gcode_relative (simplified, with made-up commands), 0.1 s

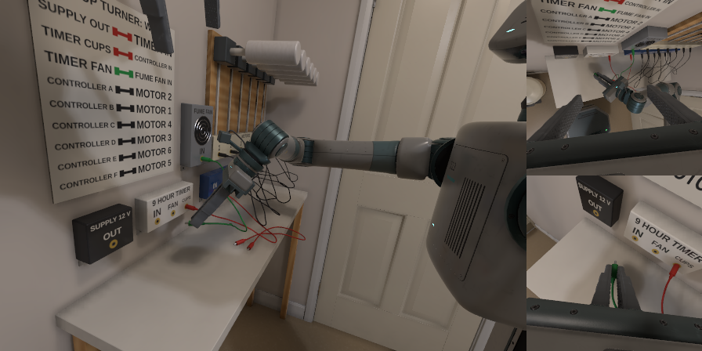R 642 57 138, 52 30 -80, 49 -87 -1, 11. L 593 164 514, 18 -49 -85, 0 -87 50, 128. Base. Camera 336 510 403, 31 -92 -25, -93 -34 10

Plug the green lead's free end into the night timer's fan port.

T1 G91 G1 X5.7 Y-8.9 Z-1.0 A0.0 B0.0 C-5.3 S0.5
T2 G91 G1 X0.1 Y0.3 Z-0.1
